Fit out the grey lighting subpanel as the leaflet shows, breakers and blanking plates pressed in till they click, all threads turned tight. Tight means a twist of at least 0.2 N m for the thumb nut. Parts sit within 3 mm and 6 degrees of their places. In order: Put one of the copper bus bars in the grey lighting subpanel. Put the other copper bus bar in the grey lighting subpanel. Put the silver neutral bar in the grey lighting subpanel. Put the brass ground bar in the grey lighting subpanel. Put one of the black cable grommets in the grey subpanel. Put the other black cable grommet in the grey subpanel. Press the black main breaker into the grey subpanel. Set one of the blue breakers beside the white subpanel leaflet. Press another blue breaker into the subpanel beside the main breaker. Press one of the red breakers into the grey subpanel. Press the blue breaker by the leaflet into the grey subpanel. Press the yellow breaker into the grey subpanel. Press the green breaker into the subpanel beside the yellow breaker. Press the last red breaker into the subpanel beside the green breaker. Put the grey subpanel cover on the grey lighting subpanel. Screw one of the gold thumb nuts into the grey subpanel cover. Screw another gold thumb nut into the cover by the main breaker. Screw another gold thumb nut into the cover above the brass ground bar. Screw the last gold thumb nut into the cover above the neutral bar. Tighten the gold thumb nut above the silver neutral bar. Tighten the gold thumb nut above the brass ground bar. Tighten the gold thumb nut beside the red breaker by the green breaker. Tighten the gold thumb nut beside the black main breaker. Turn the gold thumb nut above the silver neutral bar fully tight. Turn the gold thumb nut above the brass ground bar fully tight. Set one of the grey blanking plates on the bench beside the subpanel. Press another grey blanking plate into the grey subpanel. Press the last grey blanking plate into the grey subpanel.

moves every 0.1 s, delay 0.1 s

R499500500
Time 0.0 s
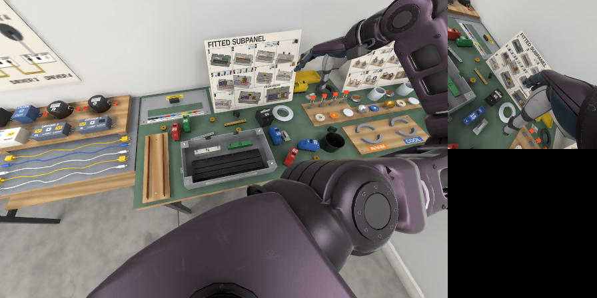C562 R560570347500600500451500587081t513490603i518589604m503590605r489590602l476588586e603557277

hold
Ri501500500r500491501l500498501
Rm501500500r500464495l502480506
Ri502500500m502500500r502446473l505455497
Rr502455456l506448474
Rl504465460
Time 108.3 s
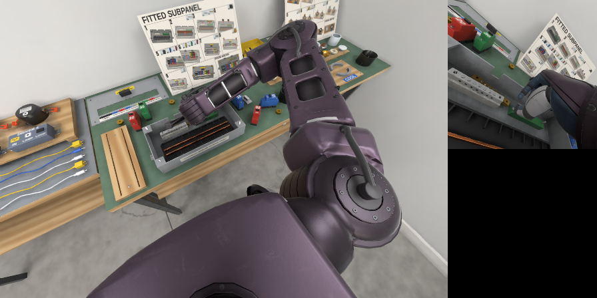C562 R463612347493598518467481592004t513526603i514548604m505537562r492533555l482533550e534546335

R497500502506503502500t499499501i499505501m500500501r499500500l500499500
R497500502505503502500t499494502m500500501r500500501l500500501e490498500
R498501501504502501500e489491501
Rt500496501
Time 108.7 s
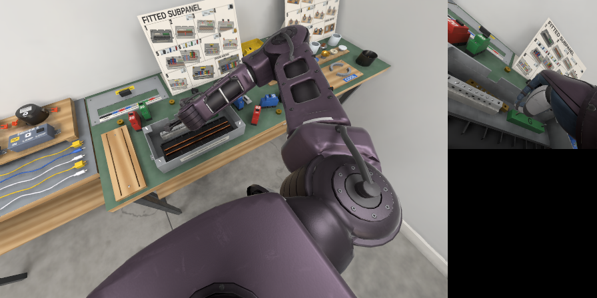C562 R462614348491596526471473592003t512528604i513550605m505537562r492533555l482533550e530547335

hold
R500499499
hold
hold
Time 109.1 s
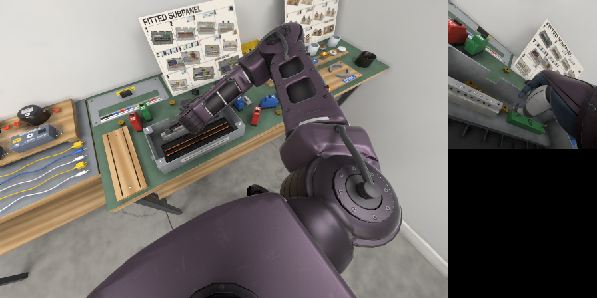C562 R462614349491596527471472592007t513526604i513553605m505537562r492534555l482533550e529547335

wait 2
R499500499
R499505500
R499510501
R499512501
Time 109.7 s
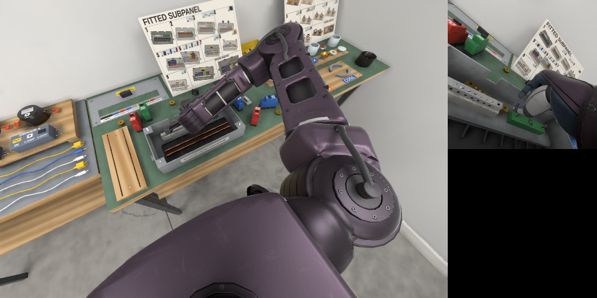C562 R462616349492596527471472592007t513526604i513553605m505537562r492534555l482533550e529548335

R499513501
R498513500e495505500
R498512500
R499507500
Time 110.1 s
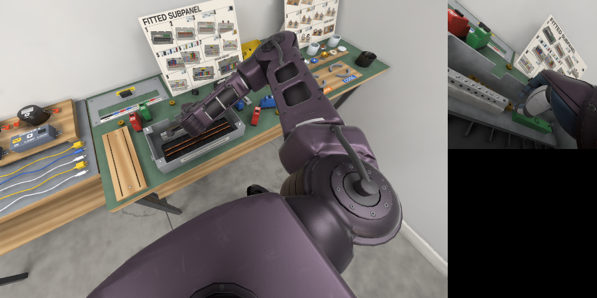C562 R461621350492596527471472592007t513526604i513553605m505537562r492534555l482533550e527551335

hold
hold
hold
hold
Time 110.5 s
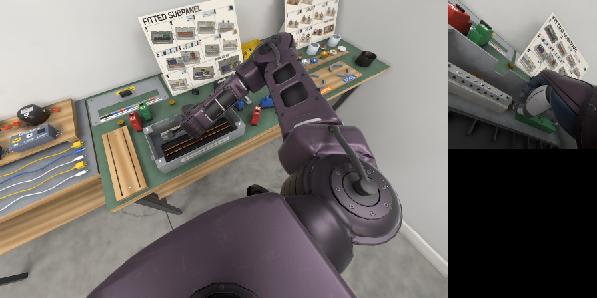C562 R461622350492596527471472592007t513526604i513553605m505537562r492534555l482533550e527551335

R499503499
R499506500
R499508500
R499507499
R499506499
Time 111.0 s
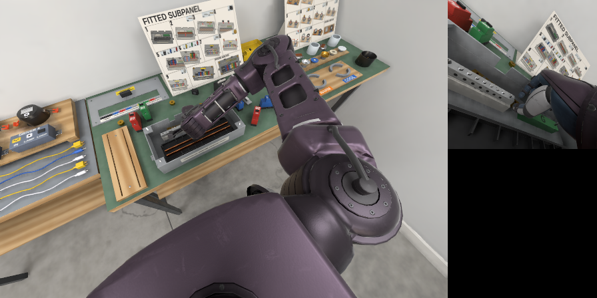C562 R461624350492596527471472592007t513526604i513553605m505537562r492534555l482533550e527553335

R499504499
R500502499
hold
hold
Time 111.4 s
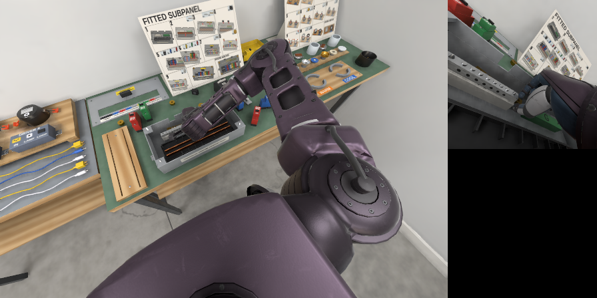C562 R461626350491596527471472592006t513526604i513553605m505537562r492534555l482533550e526554335

R500501500499500499500
R499501500497500499500
hold
hold
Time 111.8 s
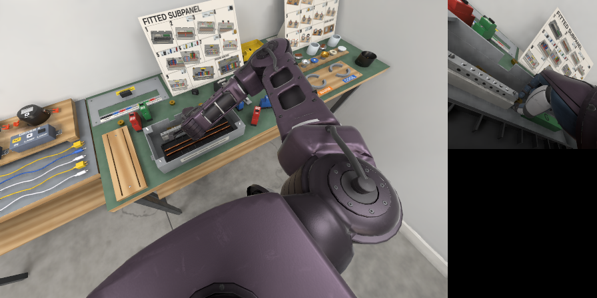C562 R461626350492597524471475592005t513527604i513552605m505537562r492534555l482533550e527554335

Rt500498501
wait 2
Rt500504500i501496500
Rt500505500
Ri501495500
R500501499t500503499i500497499
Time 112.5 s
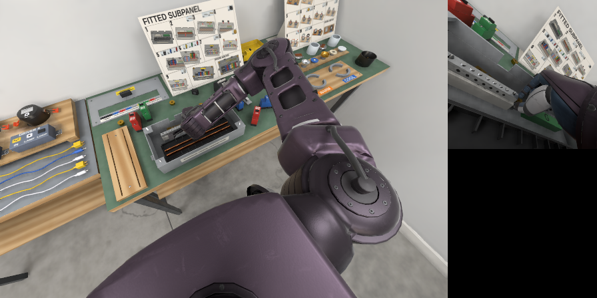C562 R461626350492597524471475592003t513529605i513551606m505537562r492534555l482533550e527554335

Rt501509496i501490496m500500498r500500498l500500498
Rt502516494i503484493m500500497
Rt502517493i503482492r500500497
Ri503483493m500500497l501500498
Rm500500497r500500498
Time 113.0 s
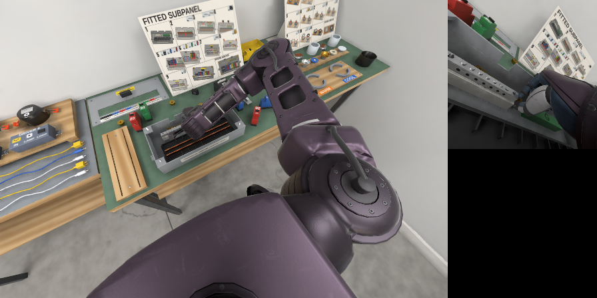C562 R461626350492597524471475592000t513530604i513549605m505537560r492534553l482533548e527554335

Rr500500498l501500498
Rm500500497r500500498l500500498
hold
Rm500500498r500500498l500500498
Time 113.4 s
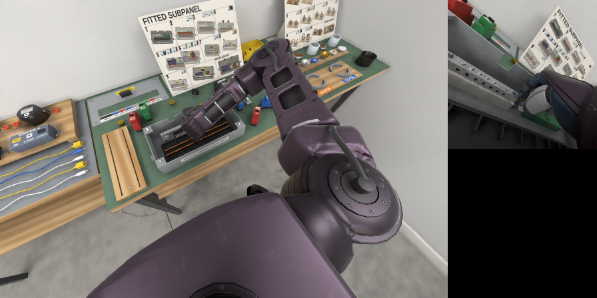C562 R461626350492597524471475592000t513531604i517550605m505537556r492533551l482533546e527554335

Rm500500498r500500498
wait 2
R499499499t502515494m500501499r499501499l500501499
R499497499
R499496499
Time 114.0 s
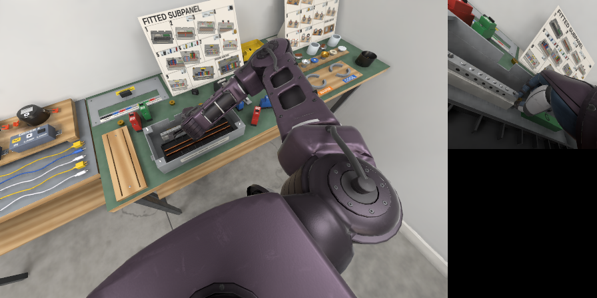C562 R461626350492597524471475592000t514531604i517550605m505538553r492534548l482534544e527554335

R500494499
R500493499t503515494m500500499r500501499l500501499
R499493499
R499493499
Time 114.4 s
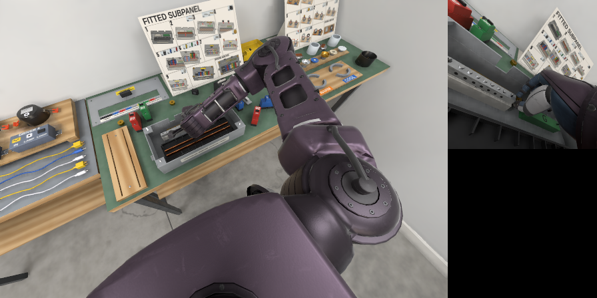C562 R461624350492597524471475592000t514531604i517550605m505538553r492535547l482535543e527553335

R499494499
hold
R499498499
hold
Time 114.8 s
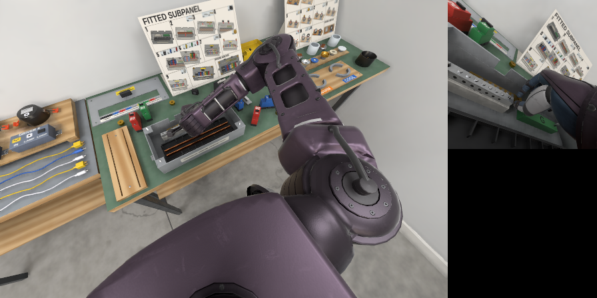C562 R461623350492597524471475592001t514530604i517549605m505538552r492535547l482535543e527552335

hold
R500499499t504516494i499483492r500501500
hold
hold
Ri503485494
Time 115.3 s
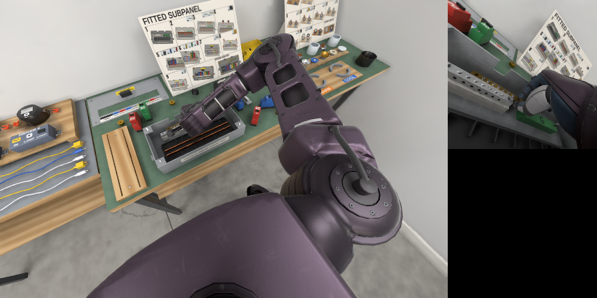C562 R461623350492597524471475592001t514529604i513549605m505538552r492536547l482535543e528552335

hold
R499497499499499499500
R497494499496498498500
R496490500494497498500e501485501
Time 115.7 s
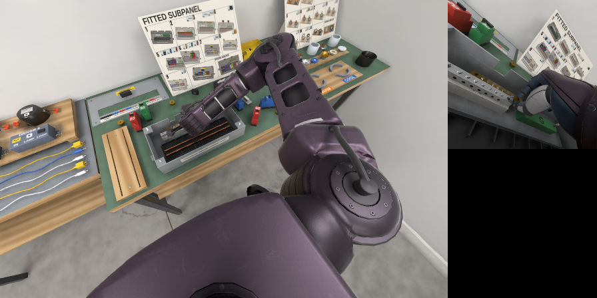C562 R461622350493597522469477592001t515529604i514549605m505538552r492536547l482535543e528550335

R495488500494496498500
R494486500494494498500
R492485500493493497500
R491485500493493497500
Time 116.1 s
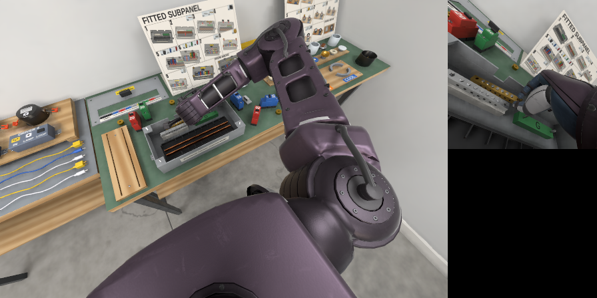C562 R459616350495599512462487592002t515529604i514548605m505538552r492536547l482535543e529544335

R491484499493494497500
R490484498494494497500
R490482496495495498500t501518493
R489481495496496498500
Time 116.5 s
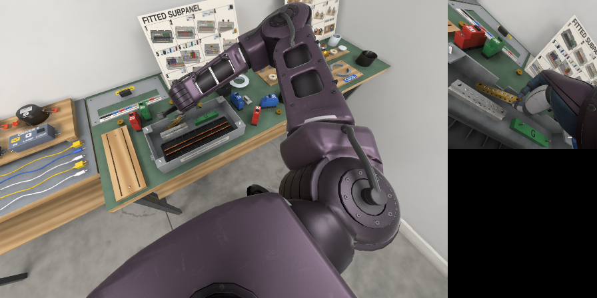C562 R455610349498600504454496589001t516529604i514548605m505538552r492536547l482535543e528538334

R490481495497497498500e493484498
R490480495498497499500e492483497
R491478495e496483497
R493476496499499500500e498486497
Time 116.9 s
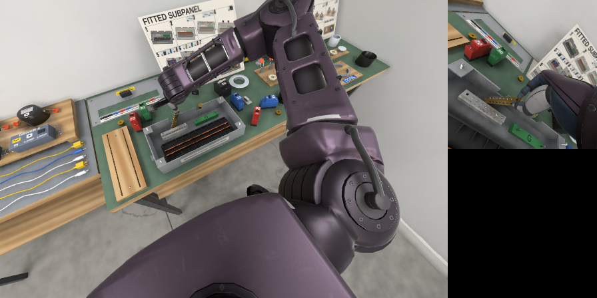C562 R452603348500600500451499587001t516529604i514549605m505538552r492536547l482535543e526532333

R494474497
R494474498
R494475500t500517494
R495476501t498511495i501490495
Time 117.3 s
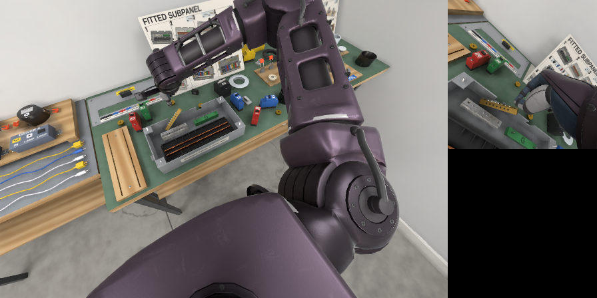C562 R449593347500600500451500587000t516536602i515543603m505538552r492536547l482535543e525527332

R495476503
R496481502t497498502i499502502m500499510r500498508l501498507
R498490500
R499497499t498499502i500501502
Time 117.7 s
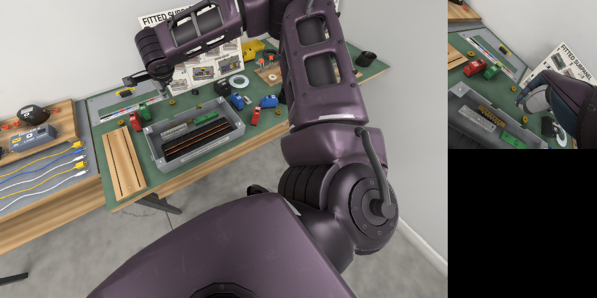C562 R448586349500600500451500587000t514534604i514546605m505536559r492534553l482533548e526524331

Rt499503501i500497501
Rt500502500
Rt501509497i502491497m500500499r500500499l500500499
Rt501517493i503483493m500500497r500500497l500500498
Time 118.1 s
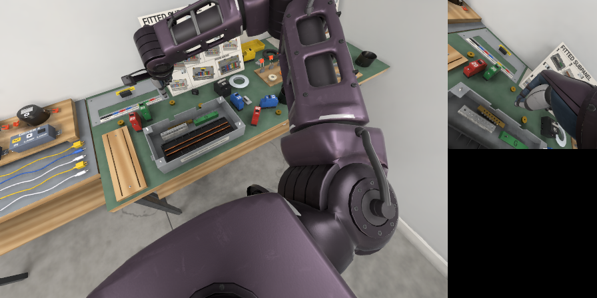C562 R448586349500600500451500587000t513536605i514544606m505537562r492534555l482533549e525524331

Rr500500498
R504505498500500499500t501509497i501491497m500500499
R510513496500500498500t500484503i498515503m500500501r500500501l500500501
R516519495499500497500t501459501i498539500m500500503r500500502
R517521495499500497500t500453498i498545497
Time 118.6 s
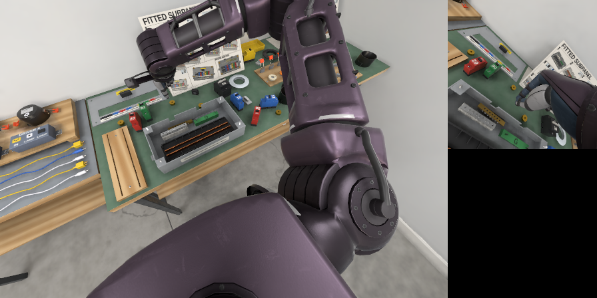C562 R451589348501600499451501587000t512531606i514549607m505537560r492534553l482533548e527526332

R517521495499500497500l500500501
R517522494499500497500t500483496i500517496r500500501
R517521494499500497500
R517521494499500496500t500499500e506506501
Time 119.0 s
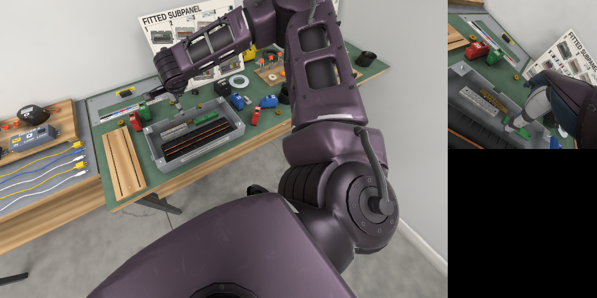C562 R458598346505600498451505587060t512490603i513587605m505537562r492534555l482533550e531530333

R517521495499500496500
R517521495499500497500
R517520495499500497500
R516519495499500497500
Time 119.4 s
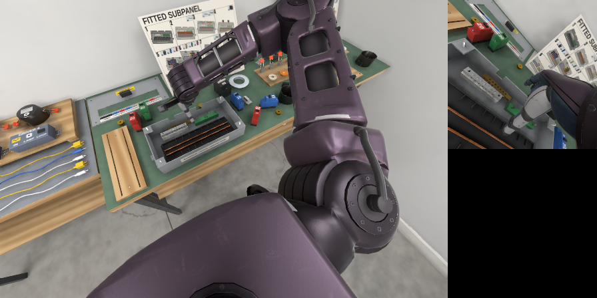C562 R465607345510599496451508587061t512489603i513589604m505537562r492534555l482533550e534533334

R511514496
R505507498500500499500
hold
hold
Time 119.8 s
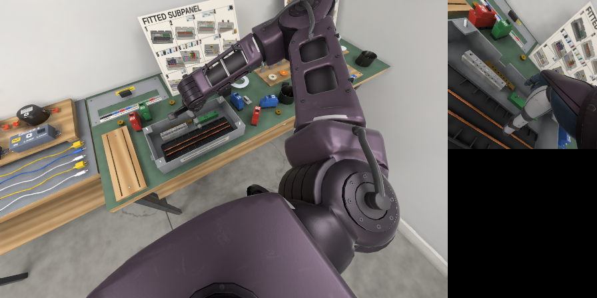C562 R469611344512599495451510587061t512489603i513589604m505537562r492534555l482533550e536535334

Rt504500500i502500500
Rt505491497i505500501
Rt505486493
Rt503485493
hold
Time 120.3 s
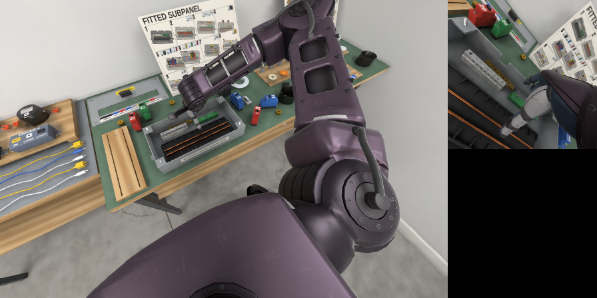C562 R469611344512599495451510587070t517480599i517588604m505537562r492534555l482533550e536535334

hold
hold
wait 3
R500503499499500499500
R502507501
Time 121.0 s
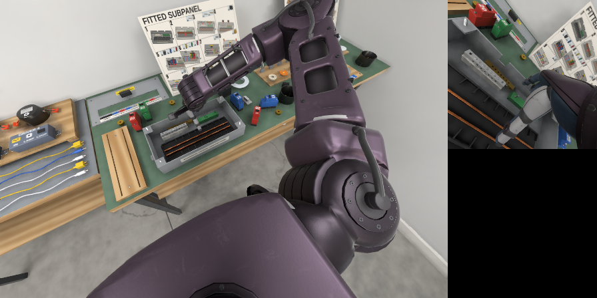C562 R469612344513599495451511587074t518476598i518588605m505537562r492534555l482533550e535535334

R503509502
R503509502499500500500
R502509501
R502509501499500499500
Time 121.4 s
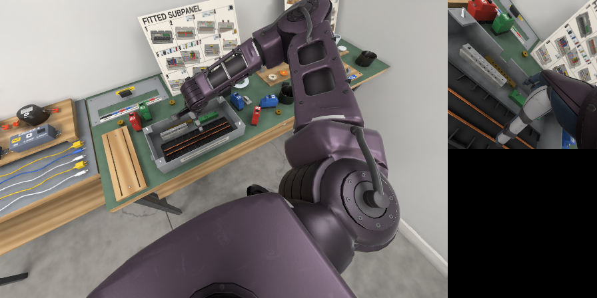C562 R470616345513599493451512586074t518476597i518588605m505537562r492534555l482533550e536538334

R502508501
R503508501499500499500
R502505501
hold
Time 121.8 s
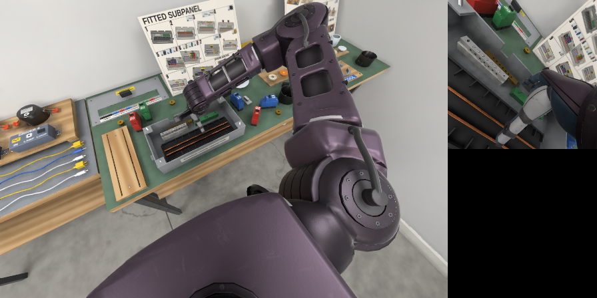C562 R471619346514599492451514586074t518476597i518588605m505537562r492534555l482533550e536540334

hold
hold
R499503499
R499506499e496500500
R499509499e497502501
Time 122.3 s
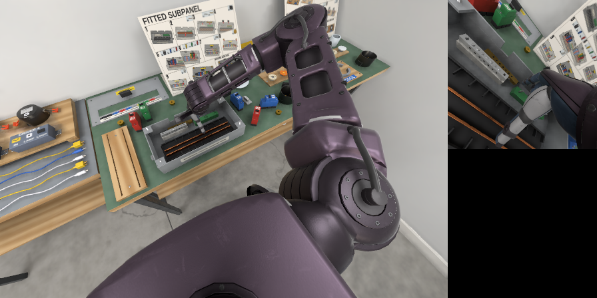C562 R471620346514599492451514586074t518476597i518588605m505537562r492534555l482533550e535540334

R499508499500500500500
R499508499
R499508499
R499504499499500499500
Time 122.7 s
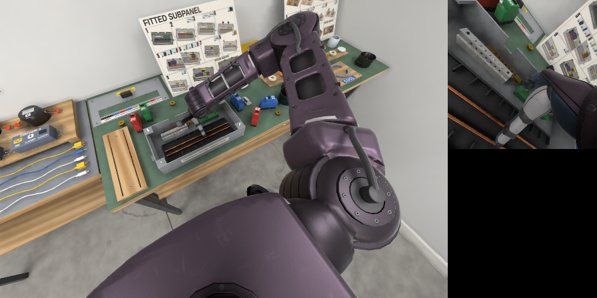C562 R471625346515599492451514586074t518476597i518588605m505537562r492534555l482533550e534543335

R498501498
R498499497
R499499495499500500500
R500499495
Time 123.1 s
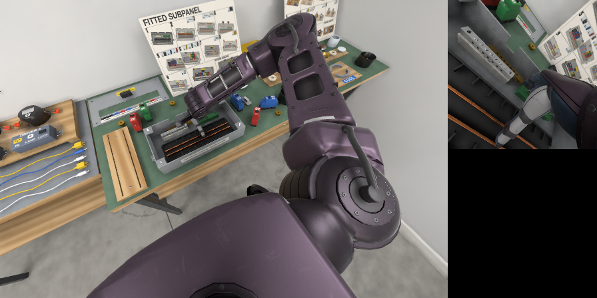C562 R471625345515598490452516586074t518476597i517588605m505537562r492534555l482533550e534543335

R500499495499500499500i500502499
R500499495
R499499495
Ri501503499
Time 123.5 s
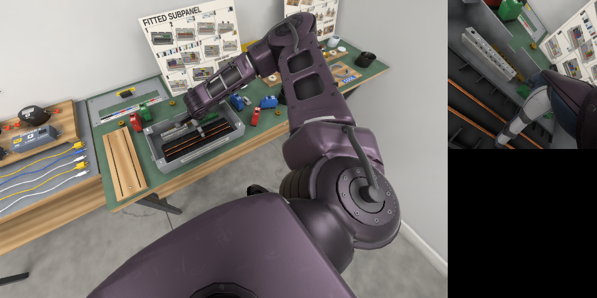C562 R471625344516598490452517586075t518475597i517588605m505537562r492534555l482533550e533543335

Ri502504499
Ri502505498
R500498499i502503499
R499495500i501500500
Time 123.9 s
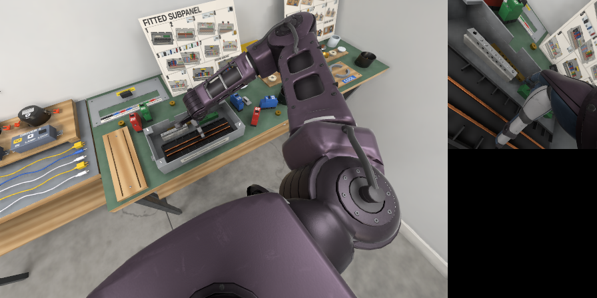C562 R471625343516598490452517586077t518475597i519592603m505537562r492534555l482533550e533543335

R497492501i499498501
R495492500i499497501
R495494499
hold
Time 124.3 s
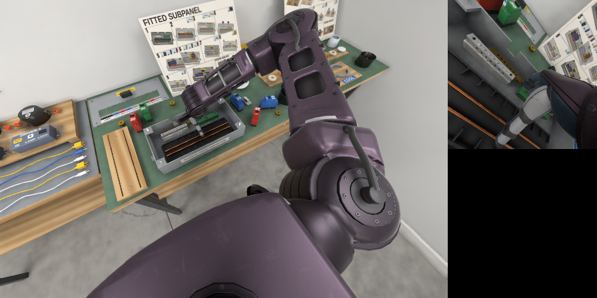C562 R469622344516598489452517586075t518475597i518589604m505537562r492534555l482533550e533541335

hold
hold
hold
R499499499
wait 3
R497503498504500502500
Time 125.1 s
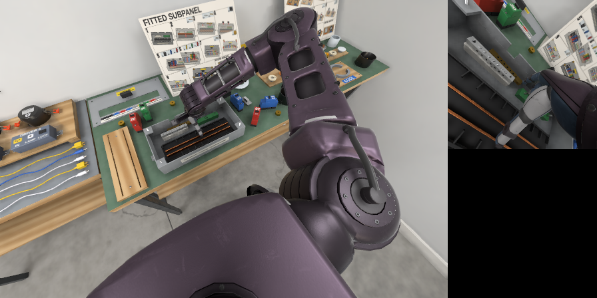C562 R469622344516598490452517586075t518475597i518589604m505537562r492534555l482533550e532541335

R494506498508500504500
R494507498507500504500
R497506498
R499504499
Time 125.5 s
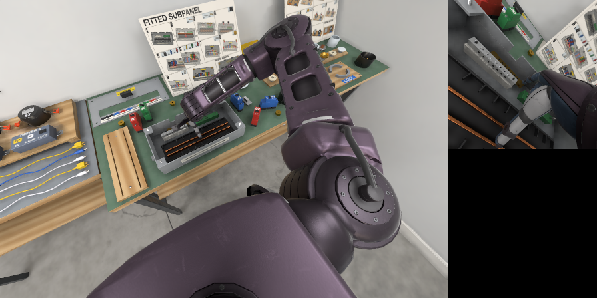C562 R467624344512599497451508587076t518475597i518589604m505537562r492534555l482533550e532544335

R500503499
R500502498499500500500i499497501
R501501498i499493502
R501501497499500499500i499492503
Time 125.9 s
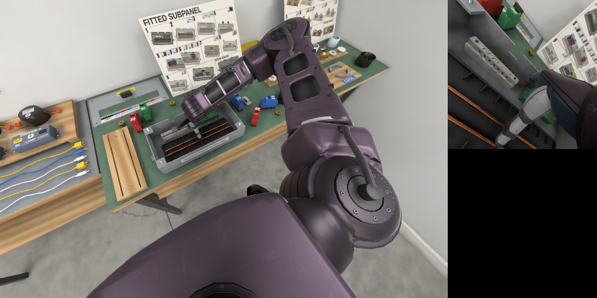C562 R467625344511599497451508587076t518475597i517589604m505537562r492534555l482533550e532545335

R501500497498500499500
R502501496i500492503
R502501495498500498500i501491503e500497500
Ri501494502e498496500
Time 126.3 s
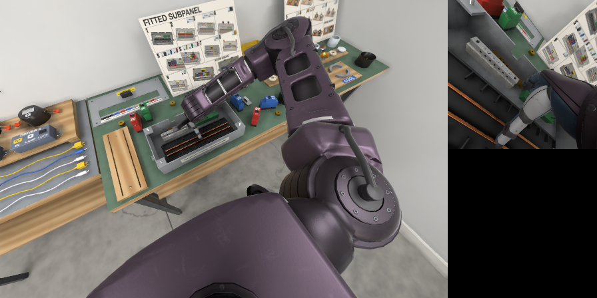C562 R468624343512599496451510587073t518475597i517584606m505537562r492534555l482533550e532544335

R501501497i502500500
R500499498i503505499
R500497499500500500500i504510497
R498497501501500501500i503514494
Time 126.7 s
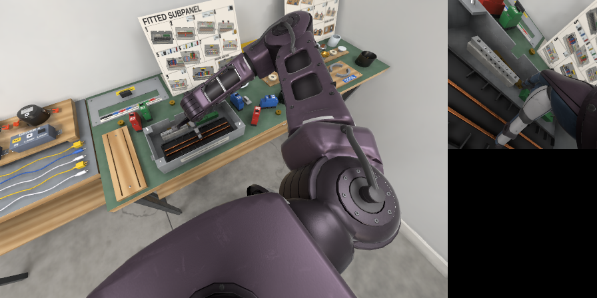C562 R468623342513599495451510587075t518475597i519587605m505537562r492534555l482533550e532542335

R497498503502500501500i501513494
R498499503i498501500
Ri497493503
Ri496493503
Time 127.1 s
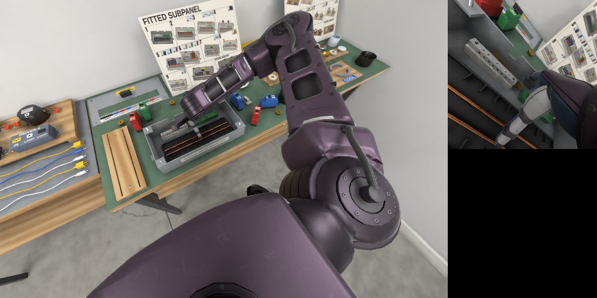C562 R467622344512599497451508587078t518475597i519593603m505537562r492534555l482533550e532543335

Ri497494502
hold
hold
hold
R500501499499500500500
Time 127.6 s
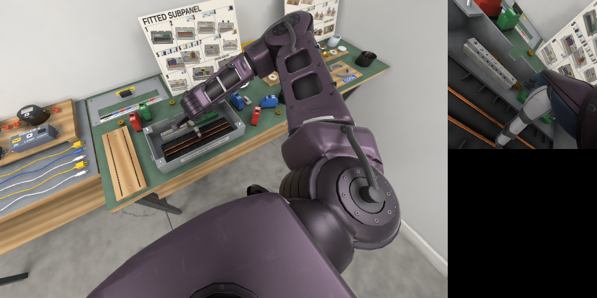C562 R467623344512599497451509587075t518475597i516587605m505537562r492534555l482533550e532543335

R500503499498500499500
R500504499
R500503498499500499500
R501501498499500499500
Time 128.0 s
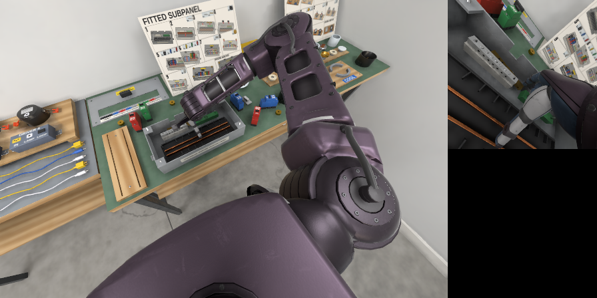C562 R468624344513599495451511587075t518475597i516588604m505537562r492534555l482533550e531543335

R501500497
R501499497
R501500496
hold
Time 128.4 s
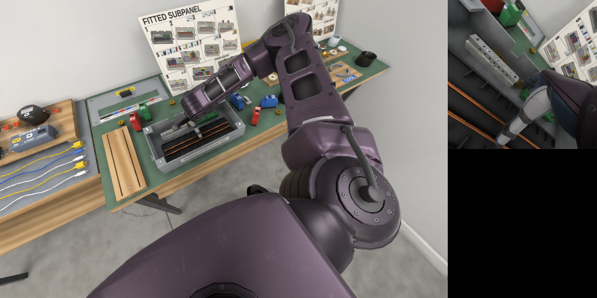C562 R468624343513599494451512587076t518475597i516589604m505537562r492534555l482533550e532543335

hold
R499498499
R499497500
R499492499
R500486498
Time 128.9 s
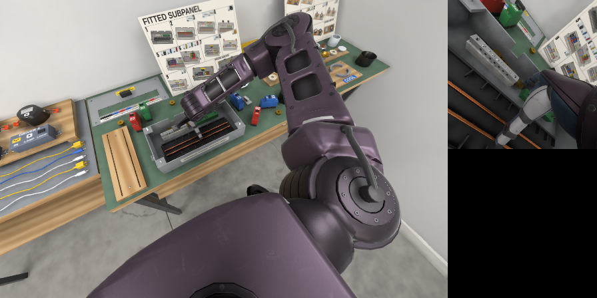C562 R468623343514599494451512587075t518475597i516588604m505537562r492534555l482533550e532542335

R501482496
R502482496e506486499
R501488497e503489499
hold
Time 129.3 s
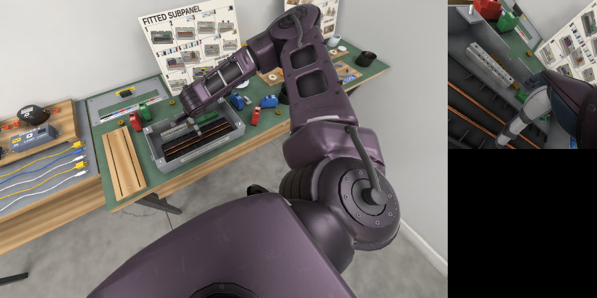C562 R468617342513599494451512587075t518475597i516587604m505537562r492534555l482533550e533538334

hold
hold
R499497500501501502500t495516507i497493501
R497496500502502504500t495526508i497484501
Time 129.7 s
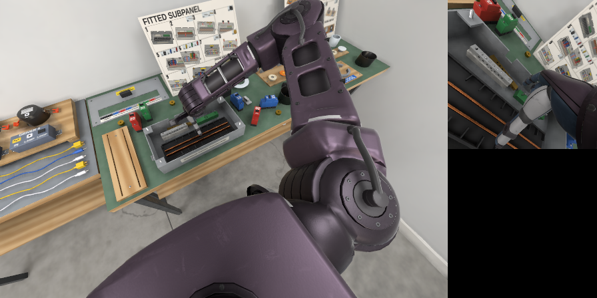C562 R468617342513599494451512587075t518475597i516587605m505537562r492534555l482533550e534538334

R497496500503503505500t495525507
R496496500503503505500t498518503i499488500
R496496501503504505500i499489500
R496496501504504505500i500489500
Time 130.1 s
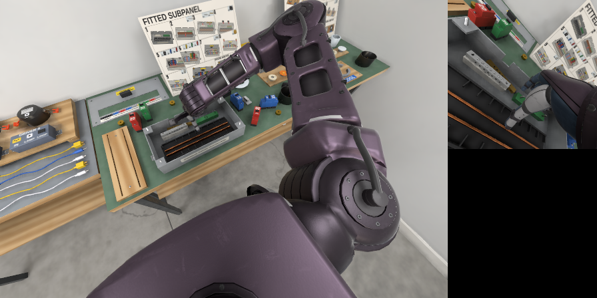C562 R467615343506600497454505589039t513502606i513570606m505537562r492534555l482533550e535539334

R496497501505504505500t500503498i500488500
R496497502505503505500t500507499i500488500
R497498502505503504500t500510500i500494500
R497499502505503504500t500511500i500495500
